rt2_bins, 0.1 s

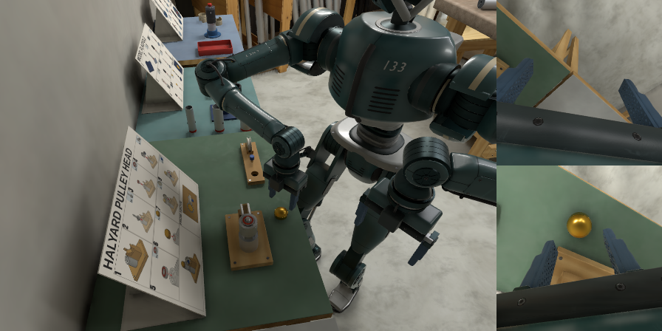R 341 -35 75, 0 -1 -100, -13 99 -1, 59. L 350 248 214, -1 -1 -100, 0 100 -1, 110. Base. Camera 773 333 746, -46 -55 -69, -75 66 -2

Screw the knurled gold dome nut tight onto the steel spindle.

0 128 128 119 128 128 128 118 128 128 128 128 128 128 0 128 128 128
